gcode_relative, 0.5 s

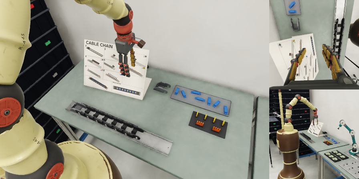R 582 39 254, 1 0 -100, -100 1 -1, 66. Base. Camera 37 -313 824, 56 35 -75, 45 -89 -8

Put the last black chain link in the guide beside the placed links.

G91 G1 X111.7 Y65.8 Z62.3 A-0.2 B-1.0 C-0.6 S66.1
